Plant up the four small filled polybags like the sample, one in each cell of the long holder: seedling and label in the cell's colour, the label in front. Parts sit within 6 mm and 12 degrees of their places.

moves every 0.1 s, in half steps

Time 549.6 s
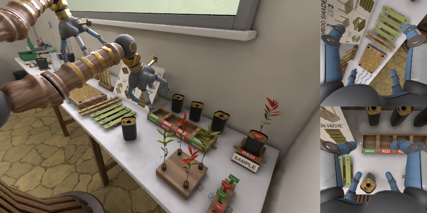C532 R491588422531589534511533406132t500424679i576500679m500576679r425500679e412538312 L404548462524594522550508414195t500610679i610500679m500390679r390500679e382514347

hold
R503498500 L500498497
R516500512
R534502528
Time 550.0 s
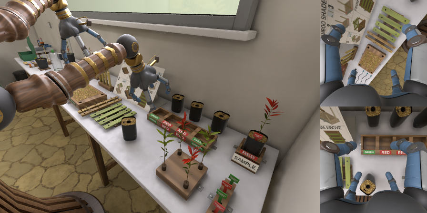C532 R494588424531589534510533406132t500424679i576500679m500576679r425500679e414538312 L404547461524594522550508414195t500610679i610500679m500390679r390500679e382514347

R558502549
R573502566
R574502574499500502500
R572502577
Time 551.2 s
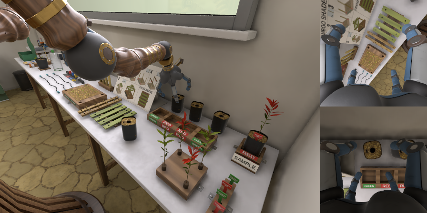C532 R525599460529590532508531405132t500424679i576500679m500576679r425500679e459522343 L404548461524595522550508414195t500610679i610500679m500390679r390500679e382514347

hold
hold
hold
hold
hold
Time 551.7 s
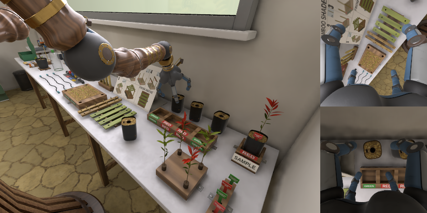C532 R525599460529590532508531405132t500424679i576500679m500576679r425500679e459522343 L404548461524595522550508414195t500610679i610500679m500390679r390500679e382514347

R494498501
hold
hold
hold
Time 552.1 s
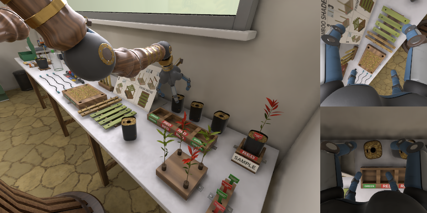C532 R525599460529590532508531405132t500424679i576500679m500576679r425500679e459522343 L404548461524595522550508414195t500610679i610500679m500390679r390500679e382514347

R506522509t500505500i494500500m500494500r506500500
R514546518t500511500i489500500m500489500r511500500
R517556523t500512500i488500500m500488500r512500500
R517560523t500512500i488500500m500488500r512500500
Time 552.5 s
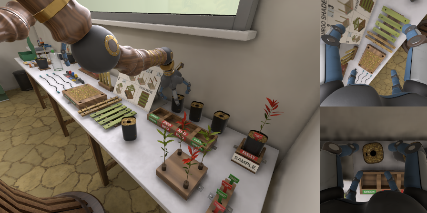C532 R528607463529590532508531405114t500434679i567500679m500567679r434500679e461517350 L404548461524594522550508414195t500610679i610500679m500390679r390500679e382514347

R514556521t500512500i488500500m500488500r512500500
R512548517t500512500i488500500m500488500r512500500
R509534512500498497500i488500500m500488500r512500500
R505522506t500497500i488500500m500488500r512500500
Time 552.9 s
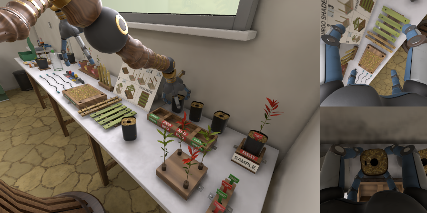C532 R531618468530590532509531405086t500447679i554500679m500553679r448500679e464508363 L404548461524594522550508414195t500610679i610500679m500390679r390500679e382514347

R502510501500500500500i501500500m500488500r512500500
Rt500506499i497500499m500497499r503500499
Rt500514497i490500496m500492496r508501496
Rt500518496i481500494m500487494r513501494
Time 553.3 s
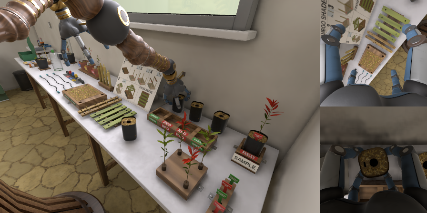C532 R532620468530590532509531405079t500448679i551501679m500547679r454500678e464505367 L404548461524594522550508414195t500610679i610500679m500390679r390500679e382514347

R495496496t500514496i481499494m500484494r515500494
Rt500512497r515499495
hold
Ri483499495
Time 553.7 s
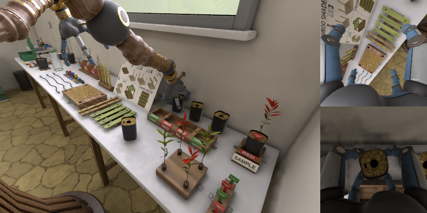C532 R532620468530590532509531405075t500451678i549501678m500545678r456501677e464505367 L404548461524595522550508414195t500610679i610500679m500390679r390500679e382514347

Rm500485495
hold
hold
hold
Ri486500496r513501496
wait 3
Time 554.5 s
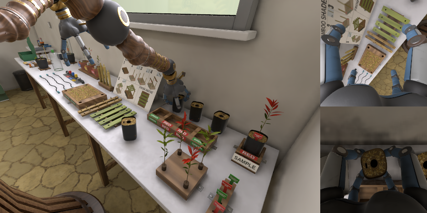C532 R532620468530590532509531405071t500453678i547501678m500544677r457501677e464505367 L404548461524595522550508414195t500610679i610500679m500390679r390500679e382514347

hold
R494492495
R495490494
Rt500508497i486501496m500487495r511501496
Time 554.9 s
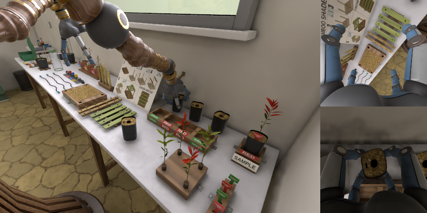C532 R532620468530590532509531405071t500454678i547502678m500544677r457501677e464507365 L404548461524595522550508414195t500610679i610500679m500390679r390500679e382514347

hold
hold
R496482499
R495468496500498500500
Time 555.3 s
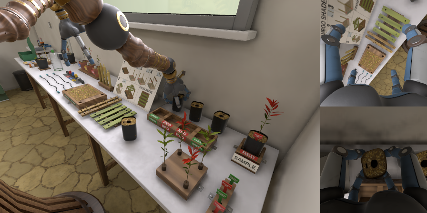C532 R532618468529590532509531405070t500454678i546502678m500544677r457501677e464507364 L404548462524595522550508414195t500610679i610500679m500390679r390500679e382514347

R494460488500486500500
R495458481500474500500i486501496r512502496e514524448
R492460474500466500500
R489464472500462500500
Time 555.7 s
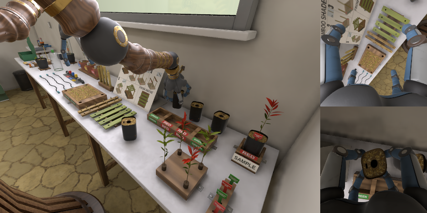C532 R530609464523590537528530409069t500455677i546504678m500543677r457502677e466514351 L404547461524595522550508414195t500610679i610500679m500390679r390500679e382514347

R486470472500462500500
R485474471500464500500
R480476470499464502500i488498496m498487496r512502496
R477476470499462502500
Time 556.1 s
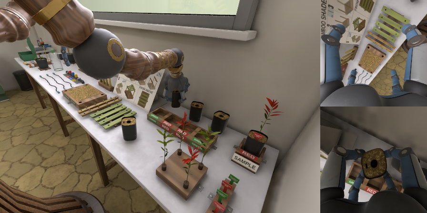C532 R527604457512590542552530420069t500455677i546504677m500543677r457502677e465519341 L404548461524595522550508414195t500610679i610500679m500390679r390500679e382514347

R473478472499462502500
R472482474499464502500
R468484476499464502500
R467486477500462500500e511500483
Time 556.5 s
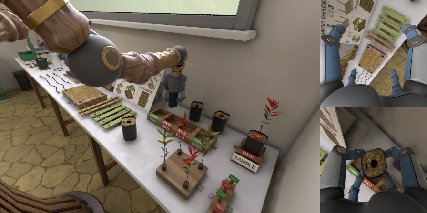C532 R520600452500590543572530438066t500455677i543504677m500541677r460502676e465522335 L404548461524595522550508414195t500610679i610500679m500390679r390500679e382514347

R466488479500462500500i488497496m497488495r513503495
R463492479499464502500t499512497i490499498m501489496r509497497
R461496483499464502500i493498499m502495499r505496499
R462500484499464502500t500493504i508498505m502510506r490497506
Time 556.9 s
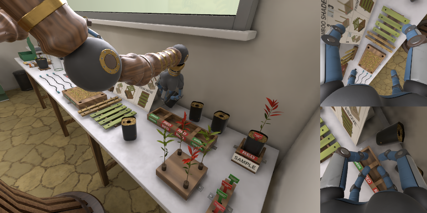C532 R512599448488590541587529460044t500466674i531501674m500530673r471501673e465523331 L404548461524595522550508414195t500610679i610500679m500390679r390500679e382514347

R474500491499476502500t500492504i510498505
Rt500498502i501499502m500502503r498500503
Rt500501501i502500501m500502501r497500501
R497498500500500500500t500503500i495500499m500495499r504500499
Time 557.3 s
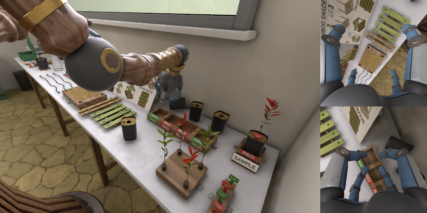C532 R510599447485591540589530466057t500461678i537500678m500537678r463500678e466522331 L404548461524595522550508414195t500610679i610500679m500390679r390500679e382514347

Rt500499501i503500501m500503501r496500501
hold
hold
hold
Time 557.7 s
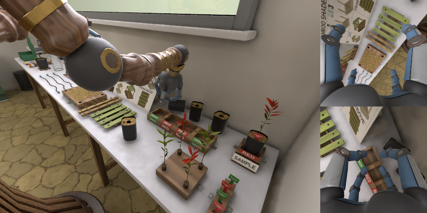C532 R510599447485591540589530466060t500460679i539500679m500539679r460500679e466522331 L404548461524595522550508414195t500610679i610500679m500390679r390500679e382514347

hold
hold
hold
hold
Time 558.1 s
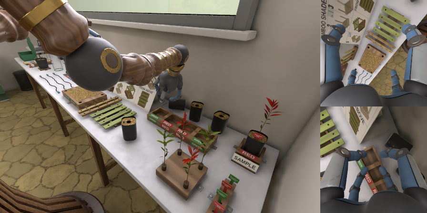C532 R510599447485591540589530466060t500460679i539500679m500539679r460500679e466522331 L404548461524595522550508414195t500610679i610500679m500390679r390500679e382514347

hold
hold
R508490506502496494500t500496500i505500500m500505500r495500500
R521480516504490488500t500490500i511500500m500511500r490500500
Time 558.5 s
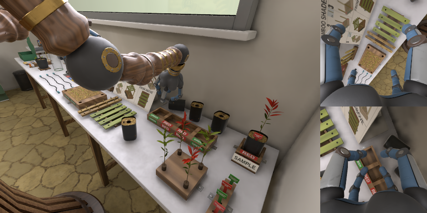C532 R512598448487591540591528468065t500458679i542500679m500542679r458500679e466522331 L404548461524595522550508414195t500610679i610500679m500390679r390500679e382514347

R530472523505486481500t500485500i515500500m500515500r485500500
R537470528505484476500t500483500i517500500m500518500r483500500
R540468530505484476500t500483500i518500500m500518500r482500500
R543466530505484476500t500486500i516500500m500516500r484500500
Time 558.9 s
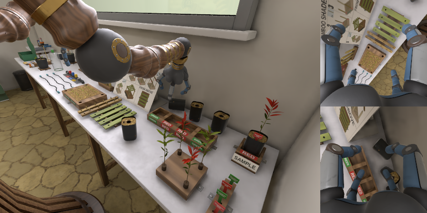C532 R521592454496590543597513481106t500437679i562500679m500562679r438500679e470519334 L404548461524595522550508414195t500610679i610500679m500390679r390500679e382514347

R538470526504484478500t500491500
R533472525504486478500
R525476519503488482500
R518482513502492487500
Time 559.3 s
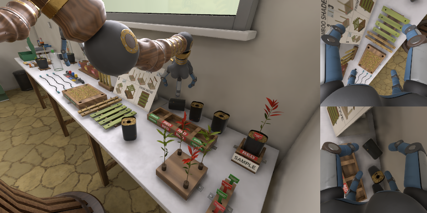C532 R529587459505589545600499491119t500431679i569500679m500569679r430500679e474515337 L404548461524595522550508414195t500610679i610500679m500390679r390500679e382514347

R508490506
R499496502
hold
hold
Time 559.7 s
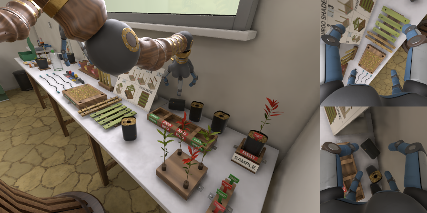C532 R530586460506589545600498492119t500431679i569500679m500569679r430500679e474515337 L404548461524595522550508414195t500610679i610500679m500390679r390500679e382514347

hold
hold
R497500500
R499500502
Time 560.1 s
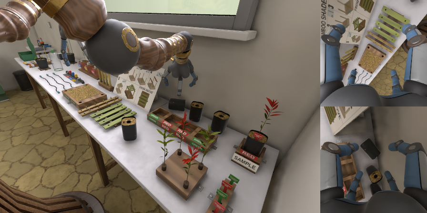C532 R530587460506589545600498492119t500431679i569500679m500569679r430500679e474515337 L404548461524595522550508414195t500610679i610500679m500390679r390500679e382514347

hold
hold
hold
hold
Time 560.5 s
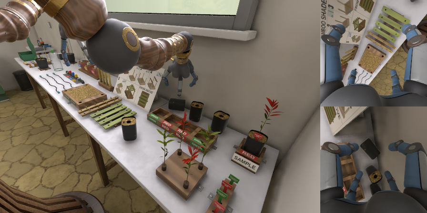C532 R530587460506589545600498492119t500431679i569500679m500569679r430500679e475515337 L404548461524595522550508414195t500610679i610500679m500390679r390500679e382514347

hold
hold
hold
R496506499e510500503 L497508500e502508504
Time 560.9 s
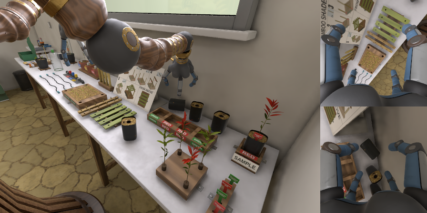C532 R530587460506589545600498492119t500431679i569500679m500569679r430500679e475515337 L404548461524594522550508414195t500610679i610500679m500390679r390500679e382514347

R496522499e510516503 L496522499e502524504
R498536499e505532506 L496538499e502538504
R497546500500498500500e501538508 L497548500e500544503
R497548500e501538508 L497550500e500544503
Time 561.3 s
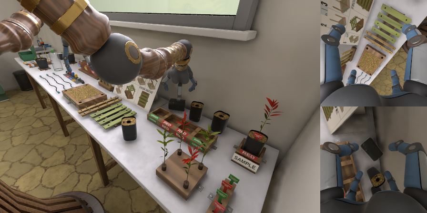C532 R530596460505589545600498492120t500431679i569500679m500569679r430500679e475521337 L404557461524595522550508414195t500610679i610500679m500390679r390500679e382521347

R497544500e504538505 L497544500e500542503
R496538499e504538505 L497540500e502542504
R497536498e502538504 L496538499e502542504
R497530498e505536504 L496532499e504542508
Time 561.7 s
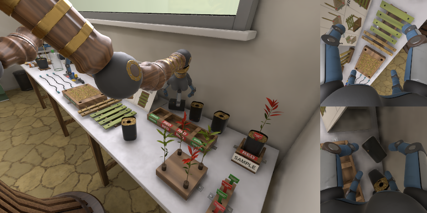C532 R530605460505589545600498492120t500431679i569500679m500569679r430500679e475530337 L404566461524595522550508414195t500610679i610500679m500390679r390500679e382530346

R497516500e505526504 L497518500e506532509
hold
hold
hold
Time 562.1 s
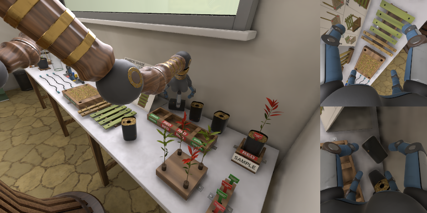C532 R530607460505589545600498492120t500431679i569500679m500569679r430500679e475534337 L404567462524594522550508414195t500610679i610500679m500390679r390500679e382534347

hold
R497502500 L497500498
R499522512501502498500
R500542523
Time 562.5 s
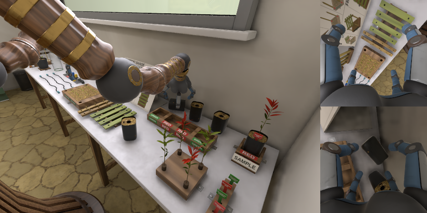C532 R530610462506589546600498492120t500431679i569500679m500570679r430500679e475534338 L404567461524594522550508414195t500610679i610500679m500390679r390500679e382534347

R501550528501502498500
R501546526
R499540522503502500500
R499534517
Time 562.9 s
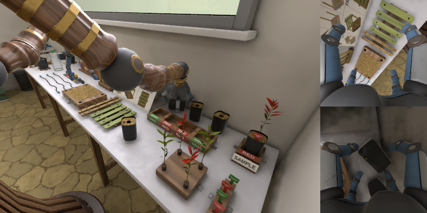C532 R531620468506588546600498491120t500431679i569500679m500570679r430500679e475530347 L404568461524595522550508414195t500610679i610500679m500390679r390500679e382534347

R499526512501500498500
R500518510
R498512506
R496508505
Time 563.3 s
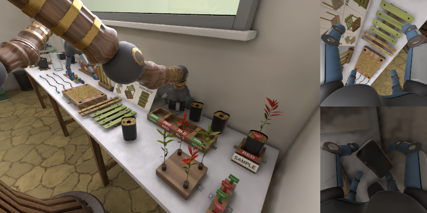C532 R531625470507588547600497491120t500431679i569500679m500570679r430500679e475527352 L404567461524595522550508414195t500610679i610500679m500390679r390500679e382534347

hold
hold
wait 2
Rt500503500i497500500m500497500r503500500
Rt500508500i492500500m500492500r508500500
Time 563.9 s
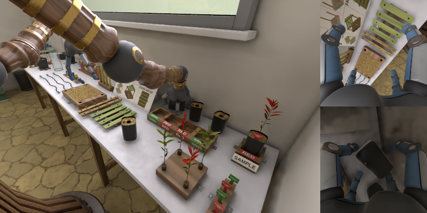C532 R531625470507588547600497491119t500431679i569500679m500569679r431500679e475527353 L404567461524595522550508414195t500610679i610500679m500390679r390500679e382534347

Rt500512500i488500500m500488500r512500500
Rt500512500i488500500m500488500r512500500
Rt500498500i488500500m500488500r512500500
Ri488500500m500497500r512500500
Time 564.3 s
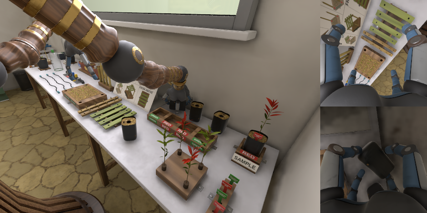C532 R531625470507588547600497491098t500441679i556500679m500558679r444500679e475527353 L404567461524595522550508414195t500610679i610500679m500390679r390500679e382534347

Ri488500500m500501500r512500500
Ri488500500r512500500
Ri501500500r513500500
Rr513500500
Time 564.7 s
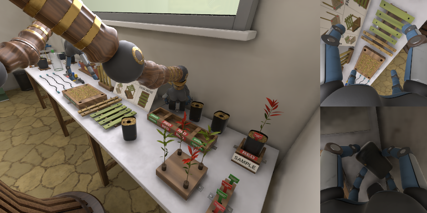C532 R531625470507588547600497491103t500436679i546500679m500558679r458500679e475527353 L404567461524595522550508414195t500610679i610500679m500390679r390500679e382534347

Rt500503499i495500498m500496499r503500498
Rt500507499i487500497m500490498r504500497
Rt500506499m500491498
Rr505499498
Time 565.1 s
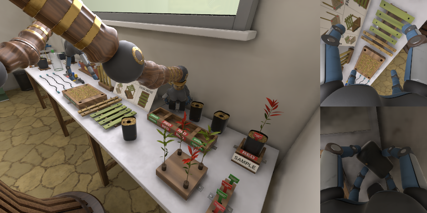C532 R531625470507588547600497491097t500438679i546500679m499555678r461500678e475527353 L404567461524595522550508414195t500610679i610500679m500390679r390500679e382534347

Rt500505499i489500497m501493498r507500497
Rt500506499i489499497m501492498r509500497
Rt500507499i487499496m501491498r510500496
Rt500507499i486499496m501490498r511500496
Rt500508499i485499496m501488498r512500496
R497496498t500508498i483499495m501488497r513500495
R495488494t500509498i482499494m501487497r514500495
